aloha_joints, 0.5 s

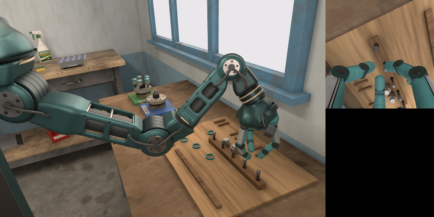R joints 10 56 80 -24 -102 -153, 626 -144 100, 0 1 -100, -65 76 1, 21, tips 0 -19 152, 16 9 153, -16 9 152. Torso joints 473. Base. Camera 286 -580 498, 20 88 -43, 96 -27 -10
[0.180, 0.978, 1.401, -0.424, -1.787, -2.678, 0.14, 0.000, -0.019, 0.152, 0.016, 0.009, 0.153, -0.016, 0.009, 0.152, 0.473, 0.000, 0.000, 0.000]

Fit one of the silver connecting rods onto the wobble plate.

[0.232, 0.979, 1.360, -0.422, -1.749, -2.662, 0.14, 0.000, -0.019, 0.152, 0.016, 0.009, 0.153, -0.017, 0.009, 0.153, 0.473, 0.000, 0.000, 0.000]
